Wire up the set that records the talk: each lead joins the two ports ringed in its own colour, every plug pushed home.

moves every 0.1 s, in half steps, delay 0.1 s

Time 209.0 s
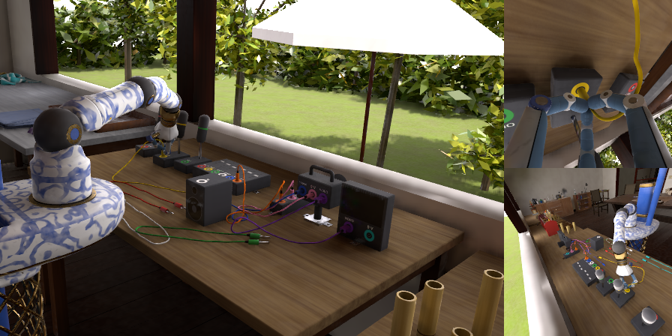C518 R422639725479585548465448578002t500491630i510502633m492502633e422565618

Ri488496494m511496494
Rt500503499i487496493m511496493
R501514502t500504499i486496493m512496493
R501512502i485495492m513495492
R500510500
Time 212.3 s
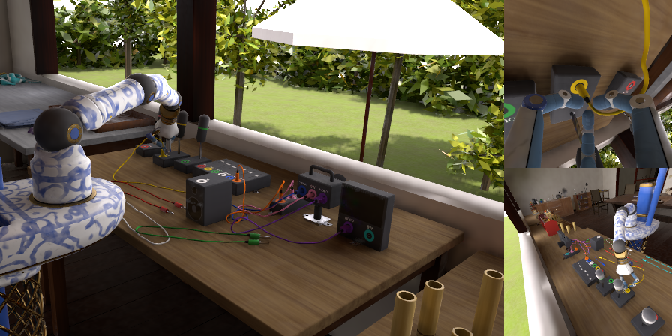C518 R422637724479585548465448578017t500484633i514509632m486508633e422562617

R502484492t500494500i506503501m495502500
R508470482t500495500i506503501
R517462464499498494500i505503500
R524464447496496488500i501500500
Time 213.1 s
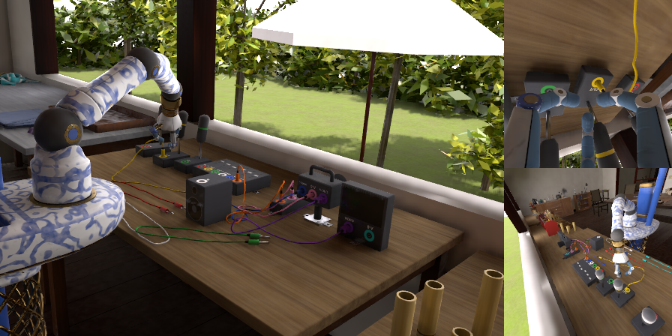C518 R431628706491591540451461578028t500478633i519511633m481511633e426537605

R544498404471476463500
R546500403468474461500
R544500404466474462500
R542500405462474463500
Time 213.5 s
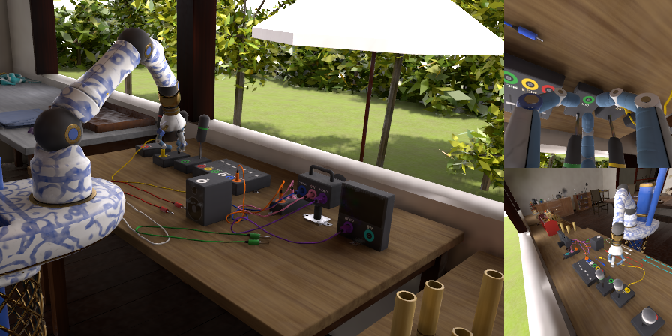C518 R442628684512597521431493572028t500478633i519511633m481511633e420526600

R546502403458474464500
R545506406460476467500
R544512408462478471500
R542522409462480475500
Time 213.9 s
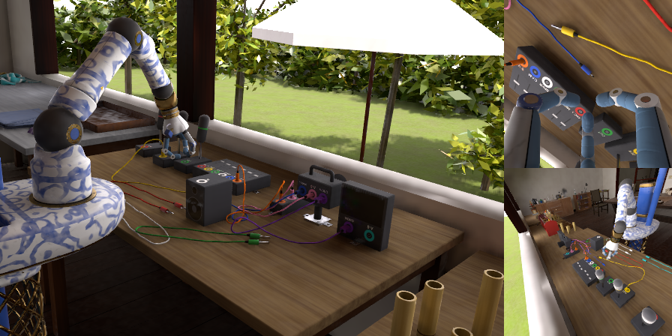C518 R452629662535594499421530554028t500478633i519511633m481511633e415522599

R536536424466484479500
R530548438471488484500
R522554456478492489500
R513558470485494492500
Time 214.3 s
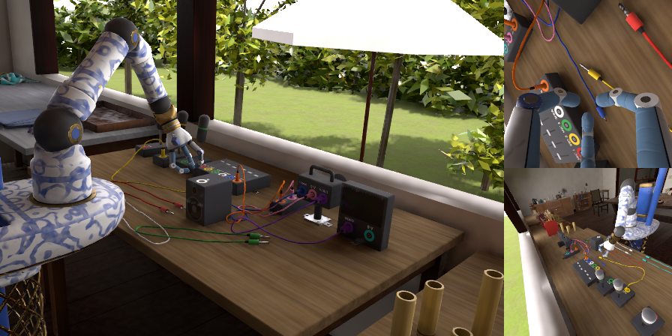C518 R460637645548586483422551535028t500478633i519511633m481511633e414526603

R507548483
R503536494
R501520497
hold
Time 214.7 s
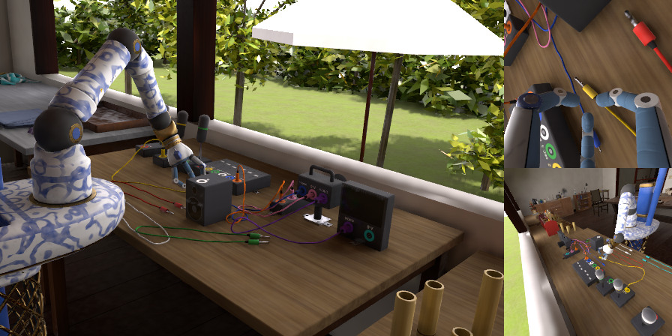C518 R462647642551584480422555531028t500478633i519511633m481511633e414531607

hold
hold
hold
R501486502500502500500
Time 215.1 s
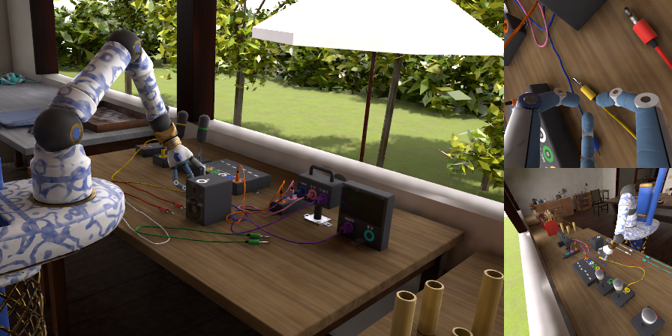C518 R462647642551584480422555531028t500478633i519511633m481511633e414531607

R504472503500506500500
R504474503501516502500
R502484504501526502500
R504490507501534502500
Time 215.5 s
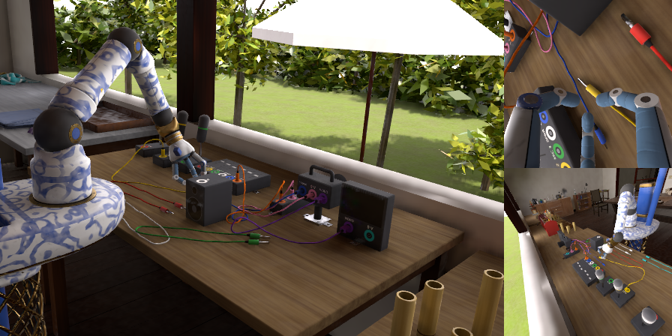C518 R463642643547584474426554541028t500478633i519511633m481511633e415530606

R506490508501540502500
R506498508500542500500
R506506508499540498500
R506510506499534498500
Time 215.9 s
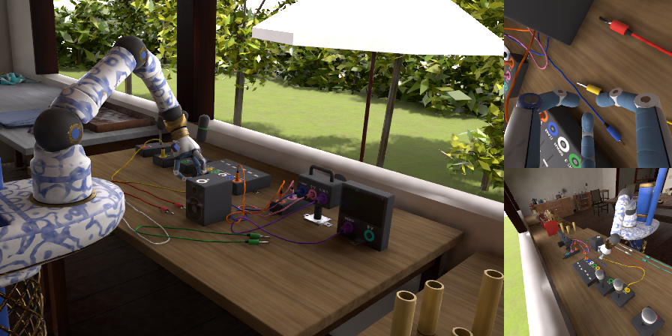C518 R464642644537584461442554561028t500478633i519511633m481511633e419538609

R505514504499528498500
R501522502
R501528502500504500500
R500520500
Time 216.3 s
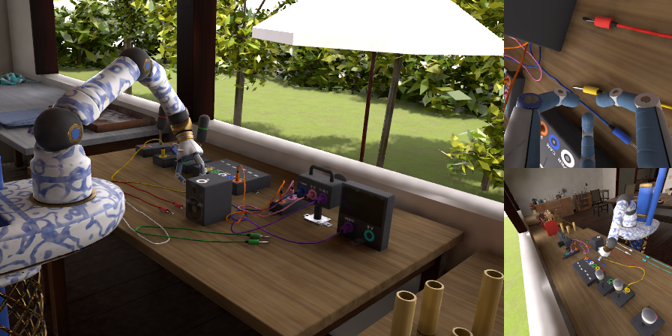C518 R464646645532584456451555568028t500478633i519511633m481511633e420545612

hold
hold
hold
hold
R501486497500498500500
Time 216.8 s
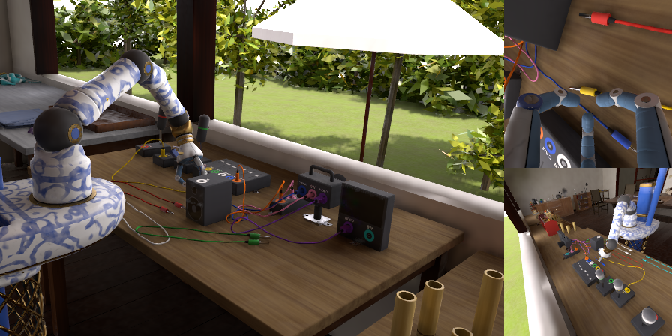C518 R464647645532584456451554568028t500478633i519511633m481511633e421545612

R500474496501494502500
R497476495502486504500
R499486494503474505500
R499490494504464507500
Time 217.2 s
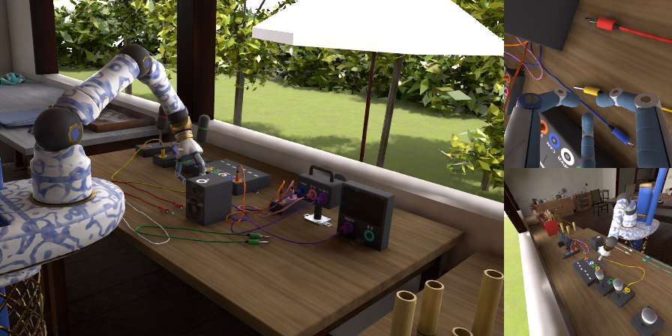C518 R464643644534585460444553564028t500478633i519511633m481511633e420538609

R498490492504458507500
R498492492503452505500
R497494490504446503500
R496494488504444503500
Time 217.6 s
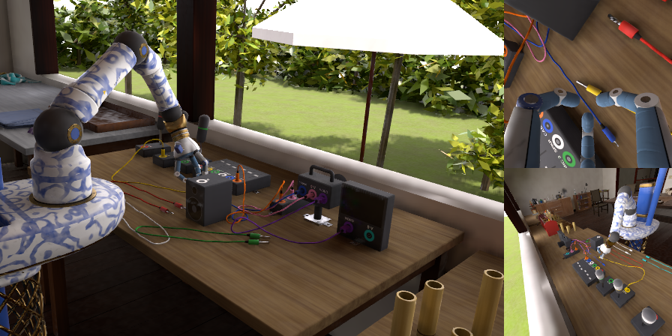C518 R464642643542587476423548542028t500478633i519511633m481511633e418528603

R498496488503446501500
R499498489501446497500
R499500489501446493500
R497504490501450493500
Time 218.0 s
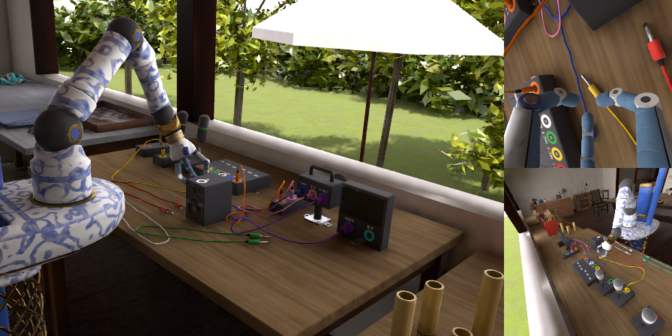C518 R463641641549587497413549507028t500478633i519511633m481511633e414520598

R498506492501458493500
R499510494498466492500e479496507
R499514494499474494500
R500522496500486496500
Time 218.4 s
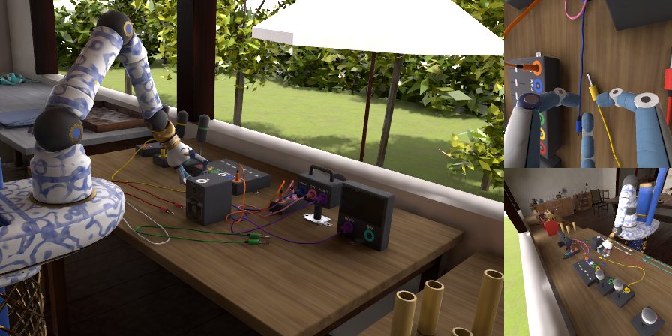C518 R463643639552585512418553481028t500478633i519511633m481511633e410519599

R498528496
R499518498
hold
hold
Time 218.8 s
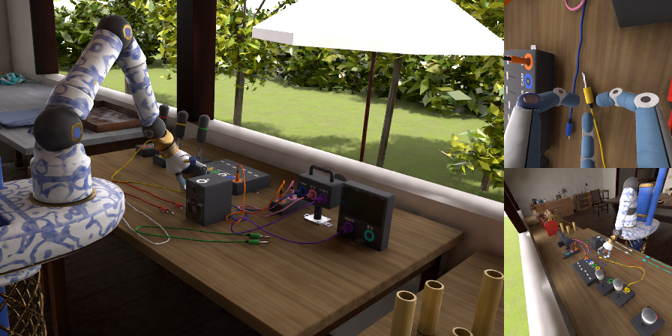C518 R463648639553584514419554477028t500478633i519511633m481511633e409522601

hold
hold
R501486502500502500500
R500474504501506502500
R500476504501514502500
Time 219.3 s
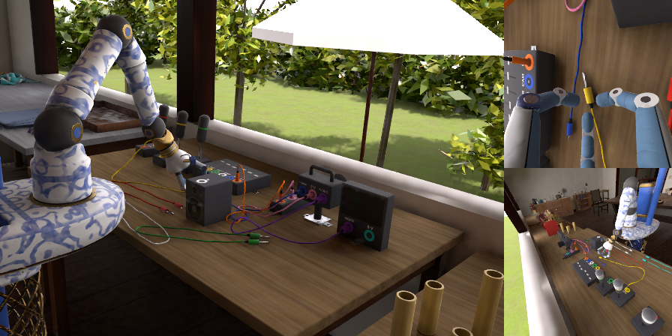C518 R463645639553584513419554479028t500478633i519511633m481511633e409520600

R500484504499522503500
R500490504499532503500
R498492508499540503500
R497492511499544503500
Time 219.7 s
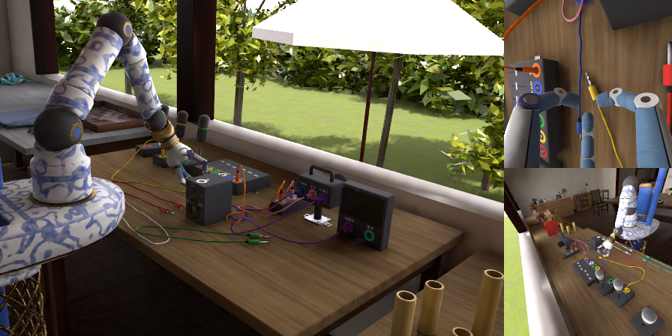C518 R463642640553585503415553496028t500478633i519511633m481511633e411520599

R497496511500546500500
R498502508499544498500
R498508508499540498500
R499512507501532497500
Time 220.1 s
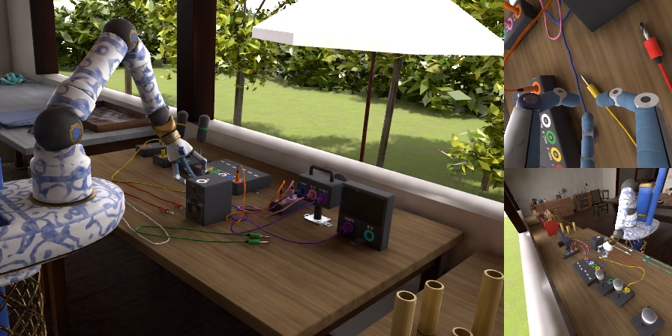C518 R462642642551585484419553524028t500478633i519511633m481511633e413526604

R500516504500524496500
R499522503
R499526503500504500500
R501516502
